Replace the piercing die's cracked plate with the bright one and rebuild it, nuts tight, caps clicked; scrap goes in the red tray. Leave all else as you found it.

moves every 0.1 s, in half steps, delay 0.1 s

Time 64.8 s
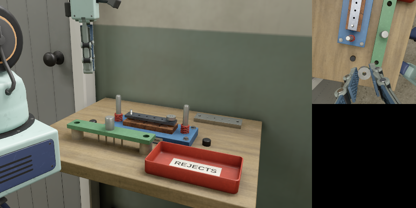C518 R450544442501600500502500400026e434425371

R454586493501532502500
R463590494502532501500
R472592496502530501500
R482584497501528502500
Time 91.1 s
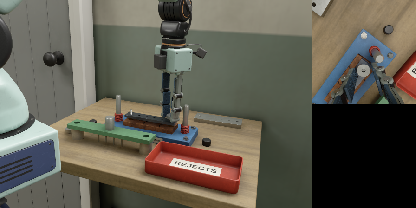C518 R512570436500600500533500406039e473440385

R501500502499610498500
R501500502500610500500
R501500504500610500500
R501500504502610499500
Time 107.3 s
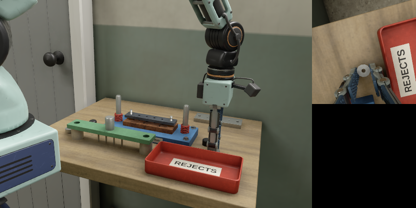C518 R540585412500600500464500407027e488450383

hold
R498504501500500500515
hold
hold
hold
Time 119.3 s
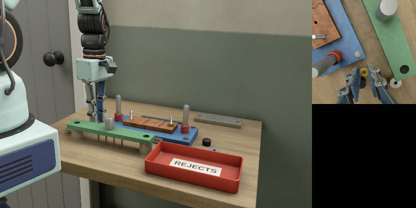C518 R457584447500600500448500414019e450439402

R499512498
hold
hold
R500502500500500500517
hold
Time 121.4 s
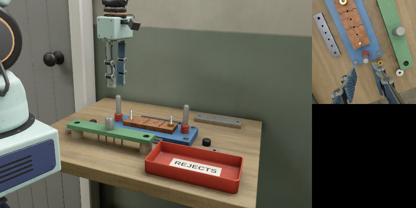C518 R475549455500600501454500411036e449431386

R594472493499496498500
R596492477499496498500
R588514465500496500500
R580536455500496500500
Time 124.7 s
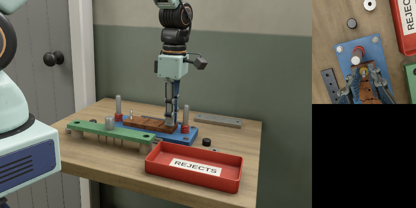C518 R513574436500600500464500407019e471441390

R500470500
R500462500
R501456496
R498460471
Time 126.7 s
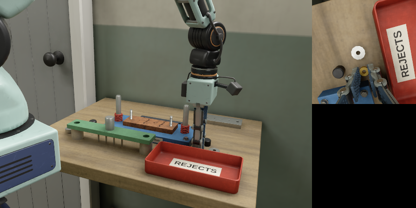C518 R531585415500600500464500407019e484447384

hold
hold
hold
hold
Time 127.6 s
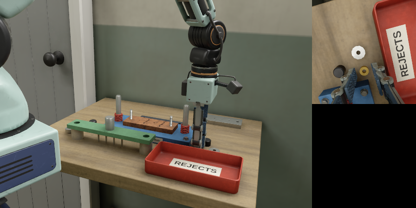C518 R531583415500600500464500407036e482445383

R495424518
R491412534
R484410551
R470420566
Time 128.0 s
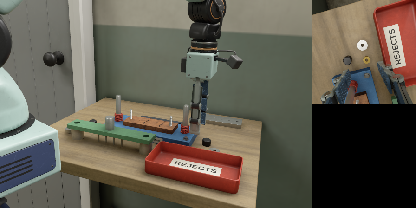C518 R529565421501600500464500407072e472438382

R453444573
R432470573
R420502562
R413532545
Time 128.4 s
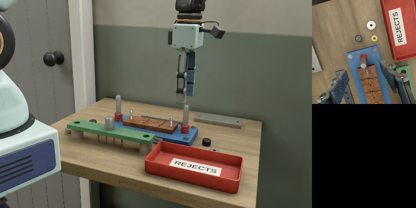C518 R517555436500600500464500407072e464436385

R419552529
R433562514
R453560504
R473550500
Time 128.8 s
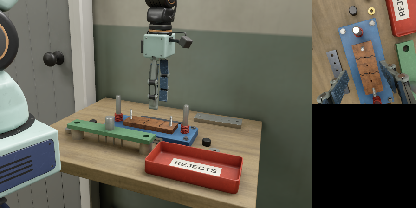C518 R501566441500600499464499407072e462437391

R487532498
R496514499
R500502500
Re508500493
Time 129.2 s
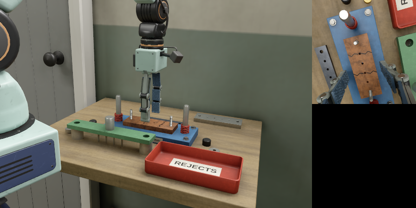C518 R498572441500600500464500407072e463438392

hold
hold
hold
R500514500
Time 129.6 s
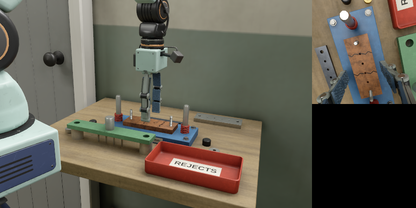C518 R498572441500600500464500407072e464438392

R500528500
R498530501
R498522501502502499500
R500512500
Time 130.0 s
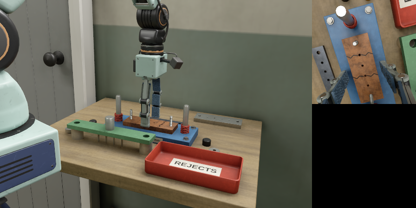C518 R498577441500600500464500407072e466440394

R502508499500500500500
hold
hold
R500498500500500500460
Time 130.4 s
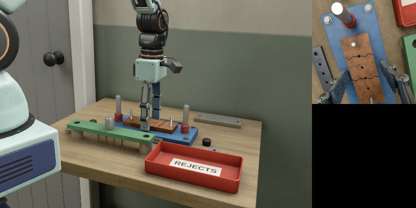C518 R498579441500600500464500407072e467441395

R500500500500500500460
R500500500500500500460
R500500500500500500460
R498500501500500500490
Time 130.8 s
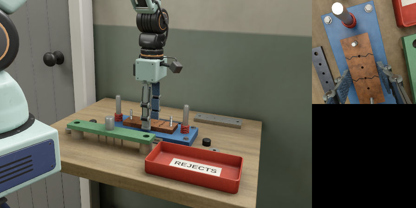C518 R498579441500600500464500407056e467441395

R498500501500500500490
R500500500500500500490
hold
hold
hold
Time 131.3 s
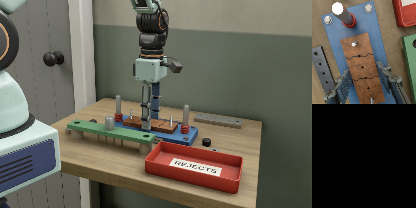C518 R498579441500600500464500407056e467441395

hold
R500490500
R500478500
R500462500
R500452500
R500436500
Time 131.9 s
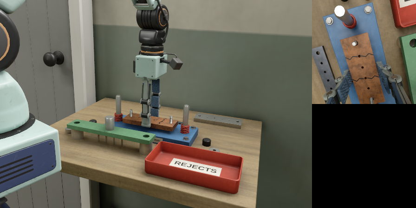C518 R498574441500600500464500407056e464438392

R501430496
R500432471
R498440444
R505456419
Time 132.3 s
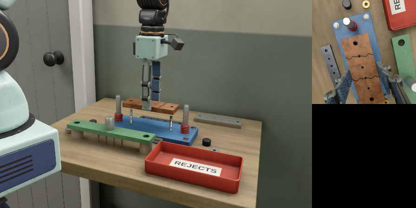C518 R498561437500600500464500407056e457432382

R513476406
R524494405
R532502405
R541510413498500501500
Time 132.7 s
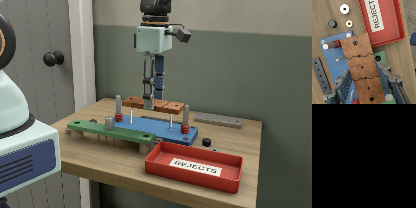C518 R502557417500600501464501407056e453428373

R550518416
R557526424
R561530432
R558532443
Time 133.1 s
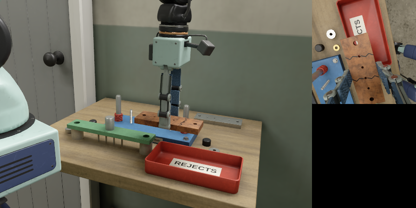C518 R513563399500600500464500407056e460430371

R553532455
R540528473
R525522486
R511510495
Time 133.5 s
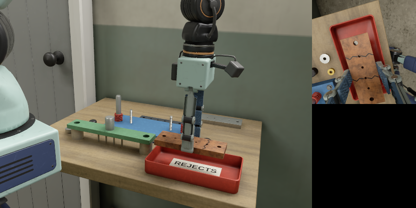C518 R524571391500600500464500407056e470435371

hold
hold
hold
R501514502
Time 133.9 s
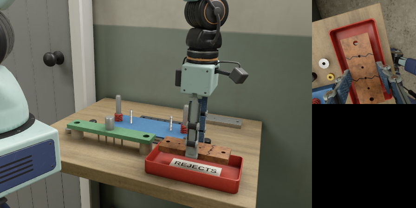C518 R525572390500600500464500407056e471435371

R501532502500498500500
R501536502
R498528501e527518498
R498520501e520512498
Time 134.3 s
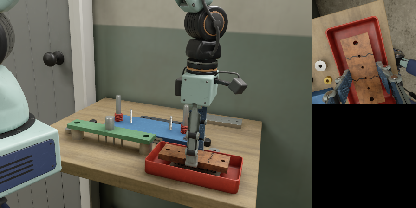C518 R525580391500600500464500407056e477439373

R500514500e514510504
R500510500
R498508501
hold
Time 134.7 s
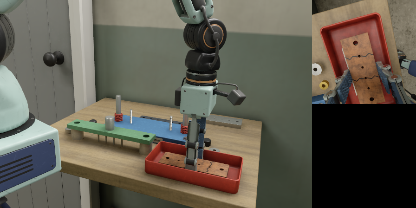C518 R525584391500600500464500407056e480440374

R498498501
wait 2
R500504500500500500510
R500504500500500500508
hold
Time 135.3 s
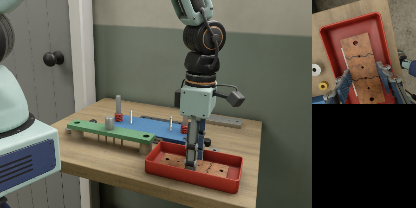C518 R525584391500600500464500407058e480441374

hold
R498492499
R499478498
R500464500
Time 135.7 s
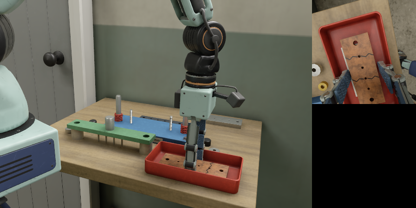C518 R525583391500600500464500407064e478439373

R500456500
R508456519500500500508
R519464551
R530476579
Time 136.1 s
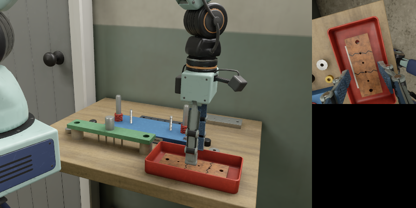C518 R526574394500600500464500407070e473437374

R537488595
R539498601
R541502602
R541504602
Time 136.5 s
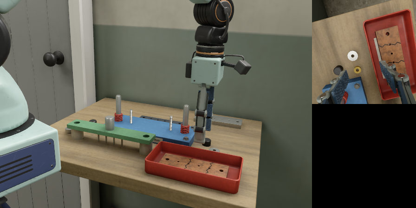C518 R534572415500600500464500407072e479443384

R539504603
R539506601
R541506602
R541508602e531562547
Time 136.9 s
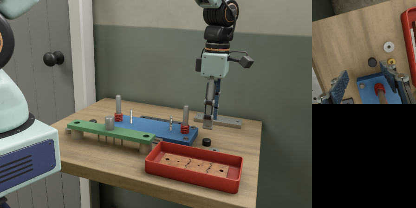C518 R543573437499600499465499407072e485455397

R539508603
R537508595
R535508588
R530510570
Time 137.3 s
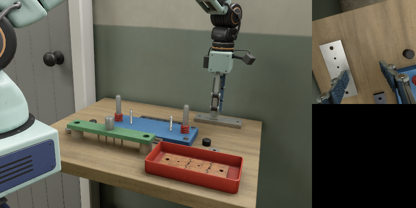C518 R551575459499600499465499406072e492471408

R522508554
R512506534
R506502513
hold
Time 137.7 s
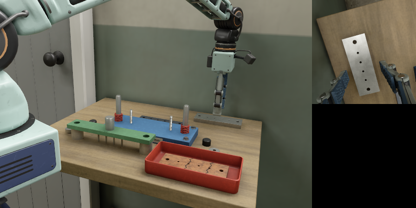C518 R555577469499600500465499406072e493481412

hold
hold
R501520502
R501538502
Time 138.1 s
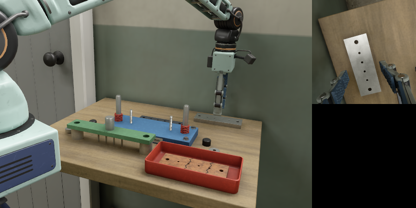C518 R555577469500600500465500406072e494481412

R501540502
R500528500
R500516500
R500508500
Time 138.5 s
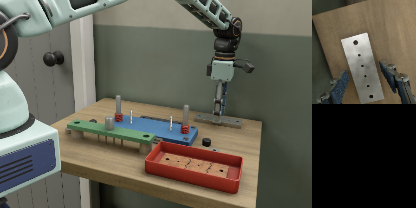C518 R555584469500600500465500406072e494484413

R500504500
hold
R500500500500500500460
R500500500500500500460
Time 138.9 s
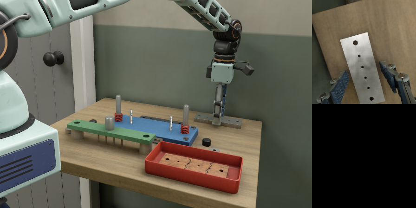C518 R555585469500600500465500406072e494485413

R500500500500500500460
R500500500500500500460
R500500500500500500460
R500500500500500500490
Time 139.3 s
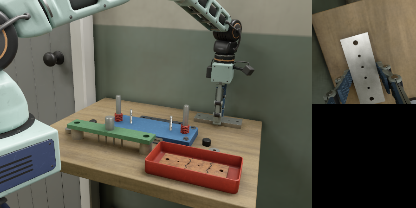C518 R555585469500600500465500406056e494485413

R500500500500500500490
R500500500500500500490
hold
hold
hold
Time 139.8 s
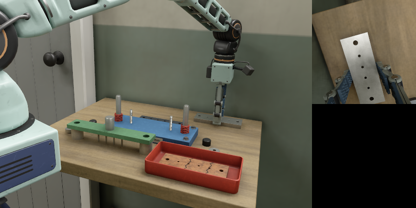C518 R555585469500600500465500406056e494485413

hold
R500486500
R496470501
R478450503
R452442500
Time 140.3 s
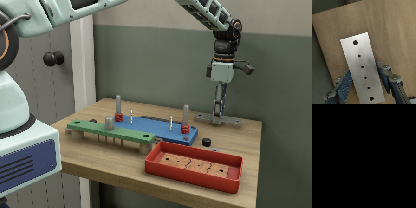C518 R555582469500600500465500406056e493480413

R424438496
R407442490
R399452478
R401462469
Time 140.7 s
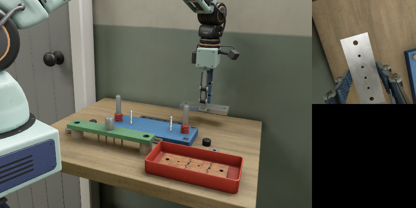C518 R537571468501600501465501406056e480460409

R404468460
R406472453
R409480442
R416484436e456446451
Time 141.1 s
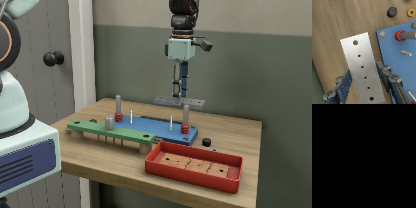C518 R516566459501600501465501406056e467444401

R426490435
R442494440
R458498452499502502500
R473500464
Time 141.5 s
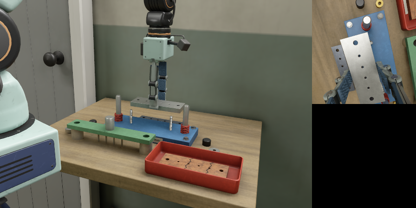C518 R501565445501600500464501407056e460436392

R488500481
hold
hold
hold
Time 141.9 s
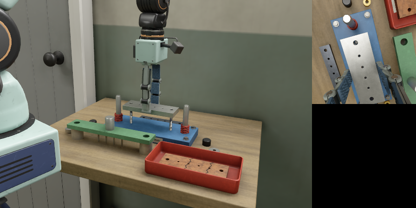C518 R498566441500600500464500407056e459436391

R500498500
R500502500
R500510500
R498514501
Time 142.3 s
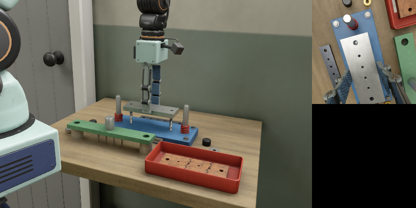C518 R498567441500600500464500407056e460436392

R498508499
R499498498
hold
hold
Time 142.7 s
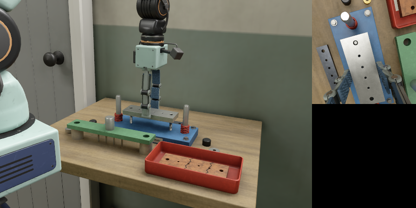C518 R498570441500600500464500407056e461437392

R500512500
R498528501
R498532501
R500522500
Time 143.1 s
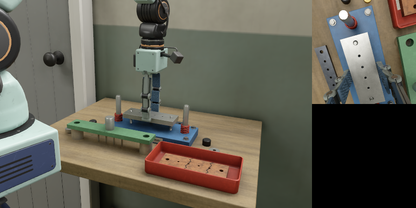C518 R498575441500600500463500407056e463439395

R499516498
R500510500
hold
hold
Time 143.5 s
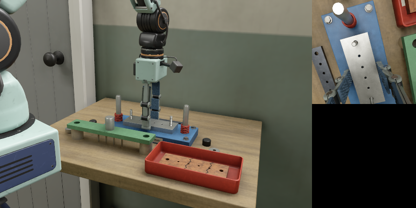C518 R498579441500600500464500407056e464441397

R500502500500498500516
hold
hold
hold
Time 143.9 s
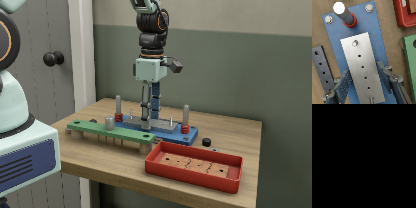C518 R498579442500600500464500407070e464441397

R498498499
R499488498
R498472501500502500464
R493454506
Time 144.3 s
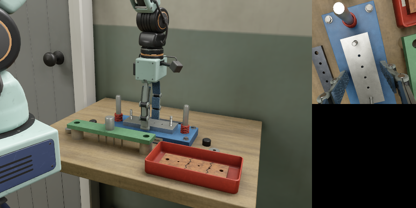C518 R498577441500600500464500407072e463439396

R488440514
R476430524
R462424532
R446426537
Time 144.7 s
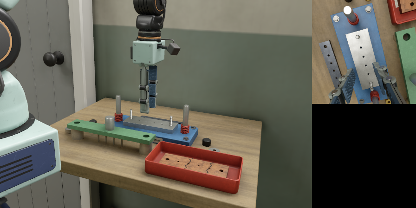C518 R494563445500600500464500407036e455434390

R433438535
R422462526
R412486518
R411520504
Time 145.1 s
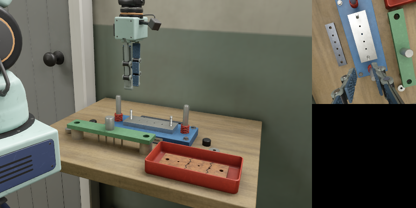C518 R479552452500600500464500407036e446431387

R420548491
R436568482
R448578480
R461580482
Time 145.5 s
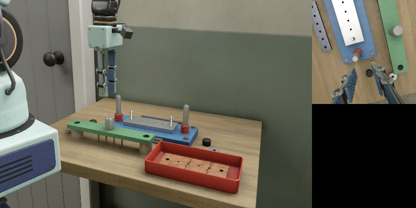C518 R462563450500600500464500407036e444432391

R475572487
R487556491
R494542495
R498522499
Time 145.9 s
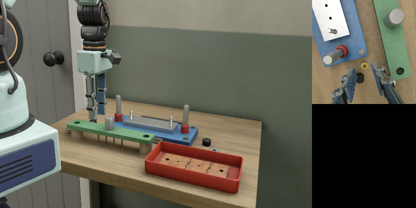C518 R457578447500600499463499407036e446436399

hold
hold
hold
R500512500
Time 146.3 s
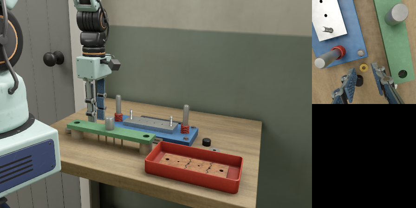C518 R457579447500600500463500407036e446436400

R500524500502498499500
R500524500e515512514
R500518500500500500500e514510511
R502512499e505508509
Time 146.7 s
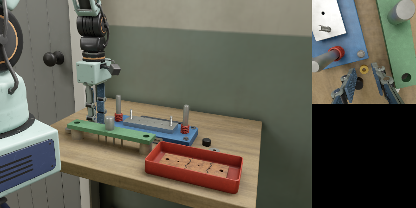C518 R457584447500600500464500407036e448438403

R500508500
hold
hold
R500500500500500500464
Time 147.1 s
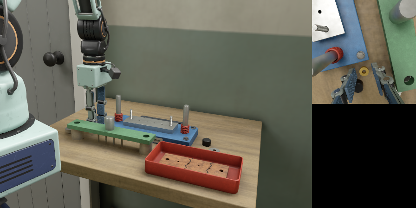C518 R457585447500600500464500407036e448439404

hold
hold
hold
hold
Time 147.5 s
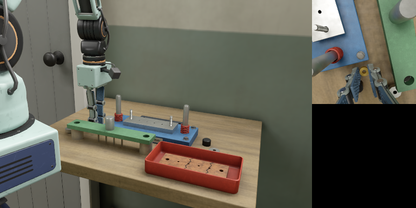C518 R457585447500600500464500407019e448439404

hold
hold
hold
R500486500
